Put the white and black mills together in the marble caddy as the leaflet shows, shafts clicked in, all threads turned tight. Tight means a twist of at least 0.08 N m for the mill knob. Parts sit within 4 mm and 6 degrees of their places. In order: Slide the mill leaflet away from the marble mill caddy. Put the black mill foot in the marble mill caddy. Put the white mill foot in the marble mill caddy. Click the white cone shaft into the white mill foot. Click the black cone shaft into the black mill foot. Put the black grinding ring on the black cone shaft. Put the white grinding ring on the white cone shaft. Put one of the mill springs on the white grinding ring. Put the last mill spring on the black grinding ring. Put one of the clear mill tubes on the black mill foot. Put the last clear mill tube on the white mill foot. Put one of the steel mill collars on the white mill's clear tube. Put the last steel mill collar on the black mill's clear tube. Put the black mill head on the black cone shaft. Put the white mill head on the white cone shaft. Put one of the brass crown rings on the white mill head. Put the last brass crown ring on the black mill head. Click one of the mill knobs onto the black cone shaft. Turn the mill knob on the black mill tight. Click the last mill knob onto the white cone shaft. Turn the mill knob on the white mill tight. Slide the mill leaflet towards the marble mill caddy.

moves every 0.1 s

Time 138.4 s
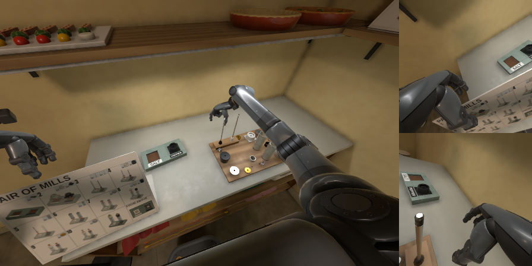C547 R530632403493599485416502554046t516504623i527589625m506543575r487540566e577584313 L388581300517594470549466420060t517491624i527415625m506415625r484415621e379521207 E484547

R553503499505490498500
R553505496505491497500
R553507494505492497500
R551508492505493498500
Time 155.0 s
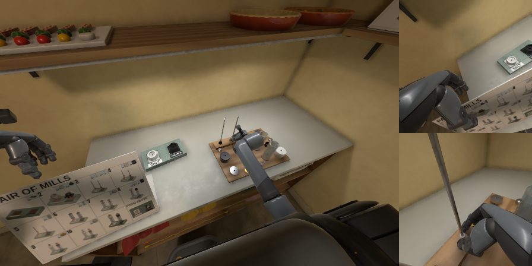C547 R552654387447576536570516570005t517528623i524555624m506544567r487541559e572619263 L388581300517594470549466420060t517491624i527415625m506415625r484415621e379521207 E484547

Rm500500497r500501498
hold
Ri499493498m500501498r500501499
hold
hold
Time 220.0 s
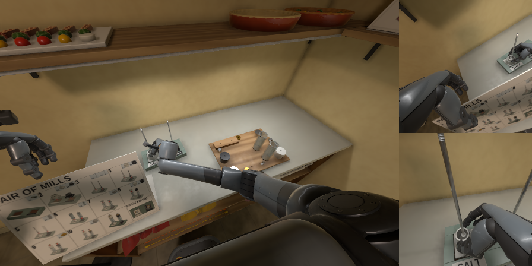C547 R434648357435576494504512599016t517524623i525567625m506545564r486543556e545609297 L387582300517594470549466420060t517491624i527415625m506415625r484415621e379522207 E484547

R500504500
R500500500
hold
hold
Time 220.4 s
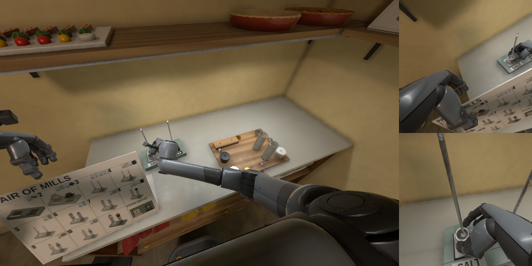C547 R434648357435576494504512599016t517524623i525567625m506545564r486543556e545609297 L388582300517594470549466420060t517491624i527415625m506415625r484415621e379522207 E484547

hold
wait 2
R500497500
R500494500
R500495500
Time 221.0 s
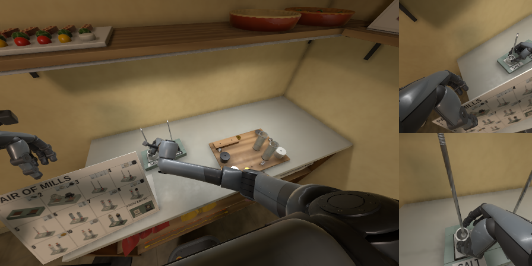C547 R434647357435576494504512599016t517524623i525567625m506545564r486543556e546609297 L388582300517594470549466420060t517491624i527415625m506415625r484415621e379521207 E484547

R500498500
hold
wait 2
R501501500
R501503501
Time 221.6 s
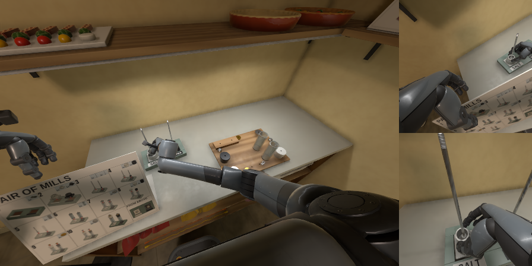C547 R434647357435576494504512599016t517524623i525567625m506545564r486543556e546609297 L388582300517594470549466420060t517491624i527415625m506415625r484415621e379522207 E484547

R501504501
R500503500
R500503499
R500503500
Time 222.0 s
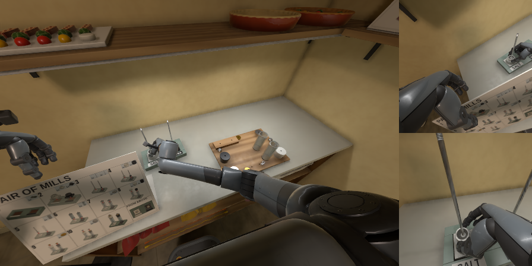C547 R434648358435576494504512599016t517524623i525567625m506545564r486543556e545609297 L387582300517594470549466420060t517491624i527415625m506415625r484415621e379521207 E484547

R500504500
R500499500
hold
hold
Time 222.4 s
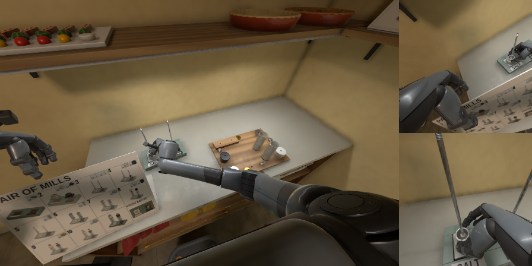C547 R434648358435576494504512599016t517524623i525567625m506545564r486543556e545609297 L388582300517594470549466420060t517491624i527415625m506415625r484415621e379521207 E484547

hold
hold
hold
R500497500
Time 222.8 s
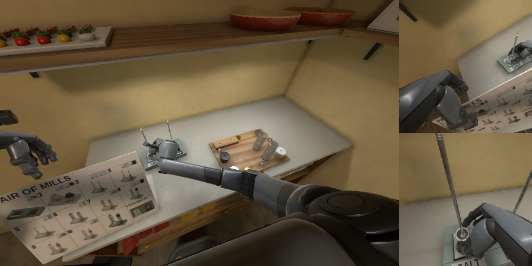C547 R434648358435576494504512599016t517524623i525567625m506545564r486543556e545609297 L387582300517594470549466420060t517491624i527415625m506415625r484415621e379522207 E484547

R500494500
R500495500
hold
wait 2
R501501500
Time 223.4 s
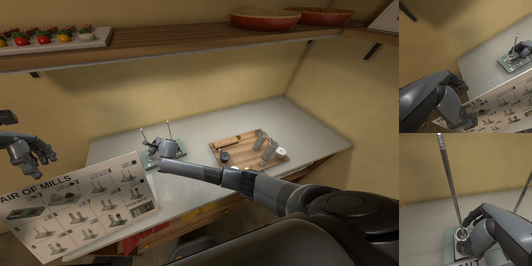C547 R434647358435576494504512599016t517524623i525567625m506545564r486543556e545609297 L387582300517594470549466420060t517491624i527415625m506415625r484415621e379522207 E484547

R502503500
R501503500
R500503500
R500503500
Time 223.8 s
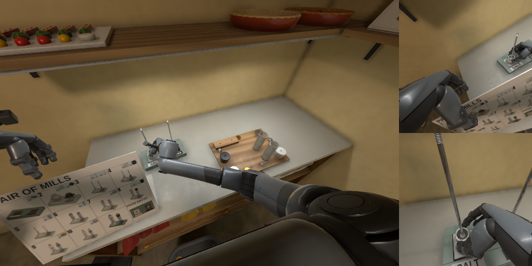C547 R434648358435576494504512599016t517524623i525567625m506545564r486543556e546609297 L387582300517594470549466420060t517491624i527415625m506415625r484415621e379522207 E484547

R500503500
R500503500
R500503500
R500502500
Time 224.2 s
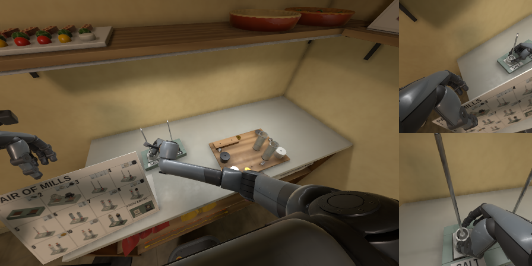C547 R434649358435576494504512599016t517524623i525567625m506545564r486543556e545609296 L387582300517594470549466420060t517491624i527415625m506415625r484415621e379522207 E484547

R500502500
R501503500
R500500500
hold
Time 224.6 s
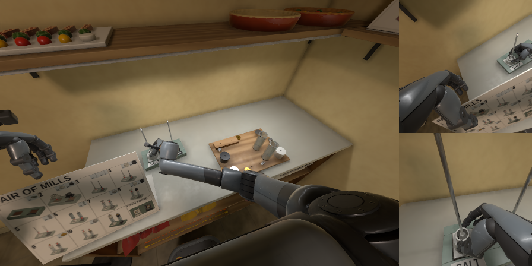C547 R434650358435576494504512599016t517524623i525567625m506545564r486543556e545610296 L387582300517594470550466420060t517491624i527415625m506415625r484415621e379522207 E484547

hold
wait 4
R500501500
R501502500
R501503500
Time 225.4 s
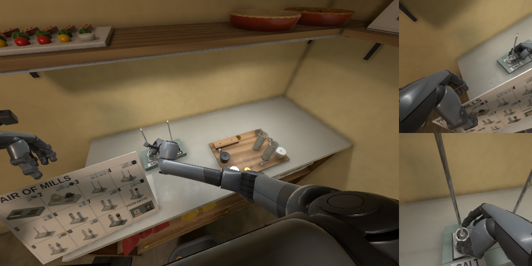C547 R434650358435576494504512599016t517524623i525567625m506545564r486543556e545610296 L387582300517594470549466420060t517491624i527415625m506415625r484415621e379522207 E484547

hold
R500500500500500500500
hold
hold
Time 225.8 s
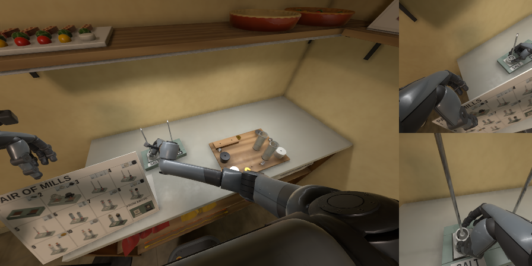C547 R434650358435576494504512599016t517524623i525567625m506545564r486543556e545610296 L387582300517594470549466420060t517491624i527415625m506415625r484415621e379522207 E484547

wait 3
Rt501509498i499491497
R500499500t501504499i500496499
Rt501500500i500501500
Rt500499500i500501500
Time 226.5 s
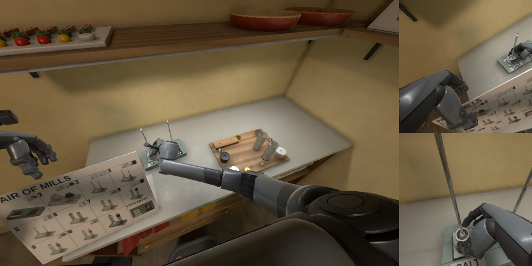C547 R434649358435576494504512599017t517523623i525568625m506545564r486543556e545610296 L387582300517594470549466420060t517491624i527415625m506415625r484415621e379522207 E484547

Rt500498500i500501500
Rt500498500i500502500
Rt500496500i500504500
Rt500496500i500506500m500499505r500499504
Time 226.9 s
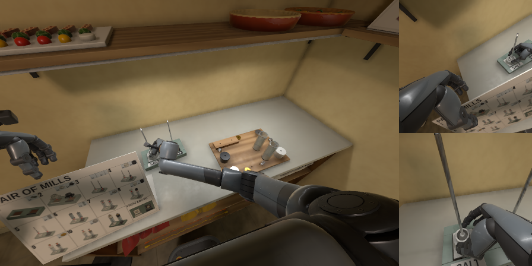C547 R434649358435576494504512599021t517521623i526571625m506545564r486543556e545610296 L387582300517594470549466420060t517491624i527415625m506415625r484415621e379522207 E484547

Rm500498507r500498506
R501499500i500502500m500499507r500498507
R503496500m500500506r500499505
R506492500r500500504
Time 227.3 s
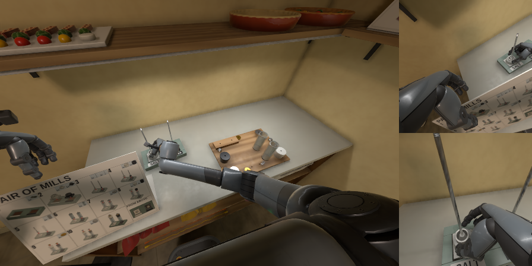C547 R435649358435576494504512599025t517518623i526575625m506543572r487540564e546610296 L388582300517594470549466420060t517491624i527415625m506415625r484415621e379522207 E484547

R510489501
R513488501m500500501
R515488495r500500501
R515490490
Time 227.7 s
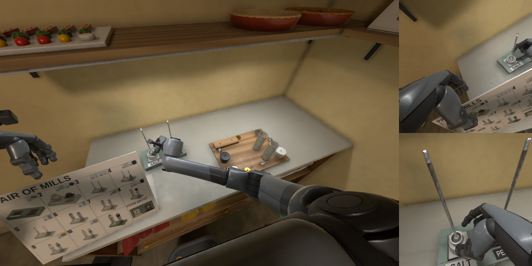C547 R440644357435576494504512599025t517518623i526575625m506543574r487540566e551610296 L387582300517594470549466420060t517491624i527415625m506415625r484415621e379522207 E484547

R511494489
R507498491
R504500495
hold
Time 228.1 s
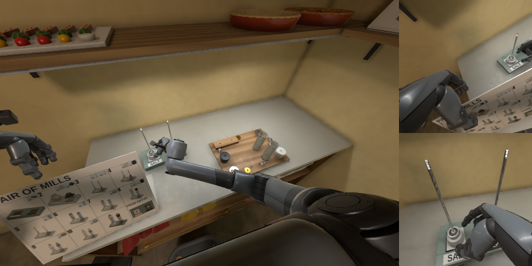C547 R444642354435576494504511599025t517518623i526575625m506543574r487540567e556611294 L387582300517594470549466420060t517491624i527415625m506415625r484415621e379522207 E484547

hold
hold
hold
Rt500497501i500505501m500500505
Rt500487502i501515502m500505523
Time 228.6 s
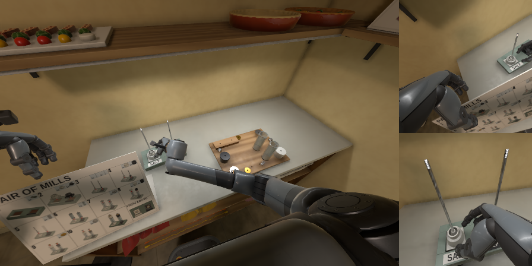C547 R444642353435576494504512599026t516517623i526576625m506543576r487540567e556611294 L387582300517594470549466420060t517491624i527415625m506415625r484415621e379522207 E484547

Rt500477500i502524500m500528542
Rt501475498i502523497m500553542
Rt501482497i502515496m500555524
Rm500534506
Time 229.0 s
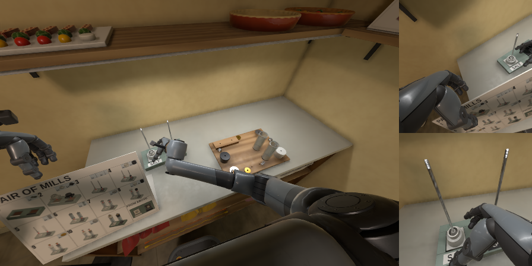C547 R444642353435576494504512599091t517490623i529603624m506591625r487540567e556611294 L388582300517594470549466420060t517491624i527415625m506415625r484415621e379522207 E484547

Rt500497499i500503499m500516499
hold
R501499500t500502501i499492502m500496500
R505494498t500508502i499486502m500489501
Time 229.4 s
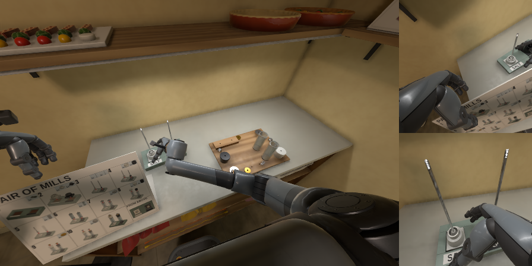C547 R444642353435576494504512599096t517487622i529604624m506605624r487540567e556611294 L387582300517594470549466420060t517491624i527415625m506415625r484415621e379522207 E484547

R512489496500501500500t500511501i499485501m500487500
R523488492500503500500t500513501i499489500m500488500e522501494
R535490490501506500500i499489500m500488500e529502488
R544492492501508499500i499489500m500488500e532502483
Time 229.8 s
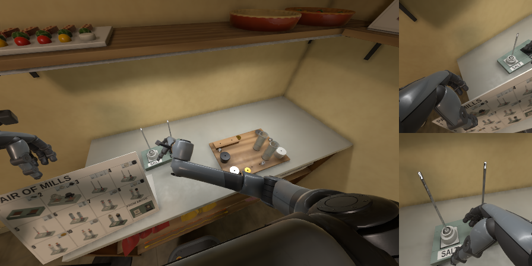C547 R451638351435576496508511599072t517501625i527588625m506590625r487540567e565612291 L388582300517594470549465420060t517491624i527415625m506415625r484415621e379521207 E484547

R549494494501510497500t499504499i499489500m500488500e533501481
R551497497500510496500t499509500i499488500m500488500e532499481
R550499500500511496500t500510500i499489500m500488500e530497481
R550501501500512496500t500509500i499494500m500495500e528496481
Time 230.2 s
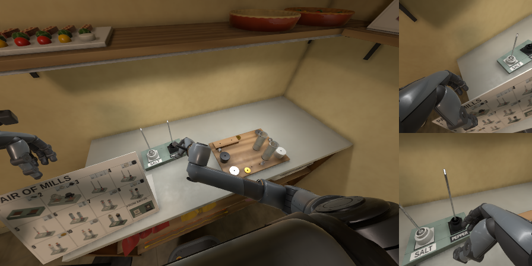C547 R475636349439579508525510596045t517510624i526571625m506573625r487540567e578611282 L387582300517594470549466420060t517491624i527415625m506415625r484415621e379522207 E484547

R551503502500512495500t500509500i500496500m500495500e526496481
R551504501499513494500t500511500e523495481
R550504500499514495500t500508500m500499500e521494481
R550506499499514495500t500504499i500498499m500497499r500500499e520494480
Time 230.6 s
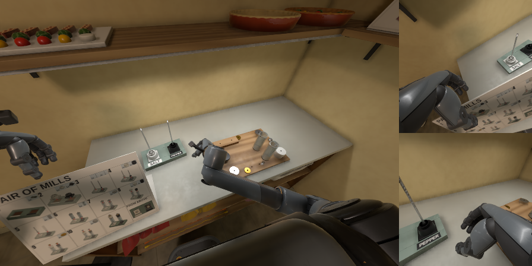C547 R498637350447583518544508589030t517522624i525568625m506568625r487540567e589609274 L387582300517594470549466420060t517491624i527415625m506415625r484415621e379522207 E484547

R550507498499515495500t500503500i500500499m500499500r500499500e518494480
R550507496499516495500t500503500i500499500m500499500r500499500e516494480
R549508495498516495500t500507499i500498500m500498500r500500499e514494479
R549508493498517495500t500502500i500501501m500501500r500501500e512494479
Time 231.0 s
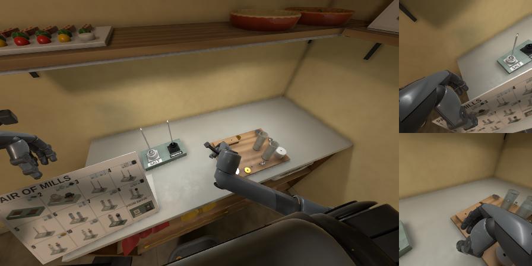C547 R520640349459587527564506577024t517526624i525566624m506567624r487540566e597606264 L387582300517594470549466420060t517491624i527415625m506415625r484415621e379522207 E484547

R549508492498517495500m500501500e512493478
R548508491498516496500i500502500r500500501e511493478
R548508490498516497500e511493478
R549507489498516497500e510491478
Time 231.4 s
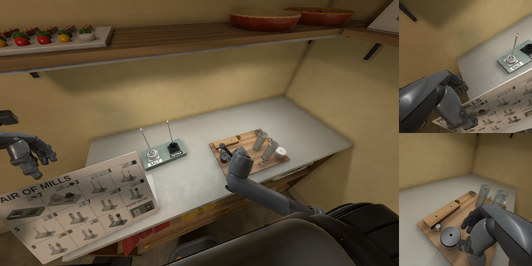C547 R542644345471590533581504558025t517526624i525568625m506567625r487540567e602603254 L388582300517594470549466420060t517491624i527415625m506415625r484415621e379522207 E484547

R549506489498515497500e510490478
R549506489498514497500e509489480
R549505491498513497500e509488482
R549504495498512497500e509487484
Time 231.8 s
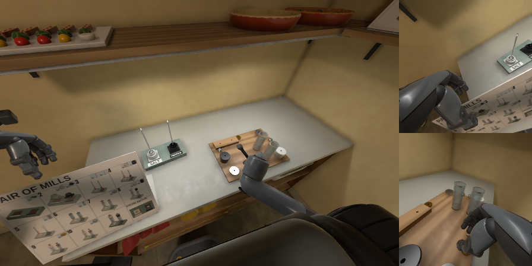C547 R564646341482592535592502540025t517526624i525568625m506567625r487540567e607597245 L388582300517594470549466420060t517491624i527415625m506415625r484415621e379521207 E484547

R549503498497510497500e508488488
R544503502497508498500e507490492
R537503505498505498500e505493497
R525505506498503498500e503496500
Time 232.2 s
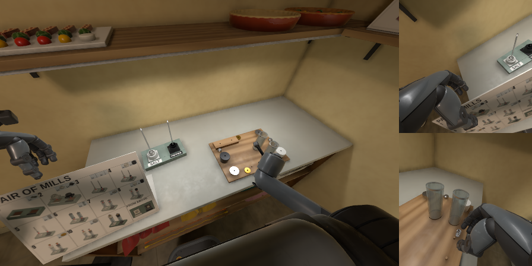C547 R584648341489594534596501528025t517526624i525568625m506567625r487540567e610593241 L387582300517594470549466420060t517491624i527415625m506415625r484415621e379522207 E484547

R514506505e501499502
R506504503
hold
hold
hold
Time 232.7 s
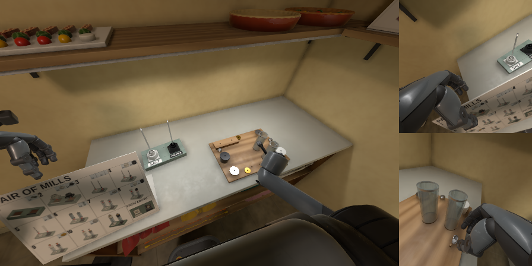C547 R588650343491594533596500527025t517526624i525568625m506568625r487540567e610593241 L387582300517594470549466420060t517491624i527415625m506415625r484415621e379522207 E484547

R500503501500498500500t500503500i500499500m500499500
R500506503500495500500t500507498i500498499m500498499r500500498
R500508503500494500500t500502500i500499500m500499500r500500499
R500509504500495500500t500499500i500499500m500499500r500500501
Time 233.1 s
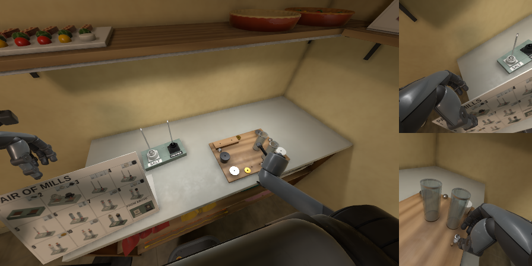C547 R588652344489594532594500533019t517531623i525566624m506566624r487540566e611592241 L387582300517594470549466420060t517491624i527415625m506415625r484415621e379522207 E484547

R500511505r500500501
R499512505
R498512504
R498510503t500502500i500498500m500498500
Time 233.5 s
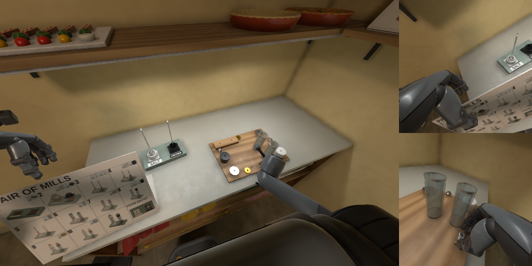C547 R587656345488594532594500535021t517528623i525566624m506566624r487540567e609594243 L387582300517594470549466420060t517491624i527415625m506415625r484415621e379522207 E484547

R499506502t500505500i500496500m500496500
Rm500496500e502498502
Rt500504500i500496500m500496500
Rt500504500i500496500m500496500
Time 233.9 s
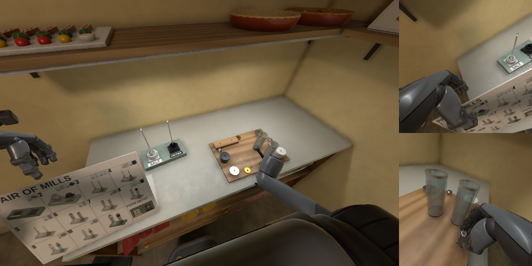C547 R587659346488594532594500535013t517532624i525562624m506562624r487540567e609594244 L387582300517594470549466420060t517491624i527415625m506415625r484415621e379522207 E484547

R500501500t500504500i500496500m500496500
Rt500499500i500496500m500495500
Ri500501500m500495500
Rm500495500
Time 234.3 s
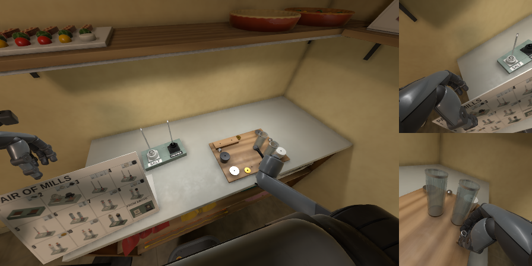C547 R587659346488594532594500535008t516533624i525559625m506556624r487540567e609594244 L387582300517594470549466420060t517491624i527415625m506415625r484415621e379522207 E484547

Rt501502500i500499500m500499500
Rt501506499i500496499m500500499r500500499
R500499500t501507498i500495499m500500499r500500497
R498493501500499500500t501507498i500495499m500499499
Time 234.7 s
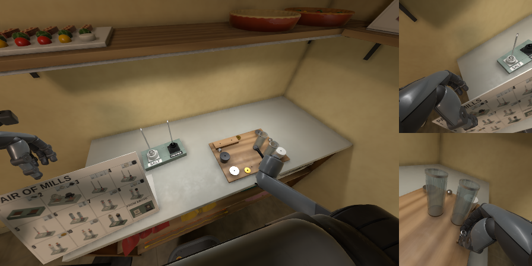C547 R587659346488594532594500535006t516534624i525559625m506554624r487540565e609594244 L387582300517594470549466420060t517491624i527415625m506415625r484415621e379522207 E484547

R494487502r500500497
R481486504501495500500r500500497
R468487507501491500500r500500497
R457487509501486501500r500500497e500502515
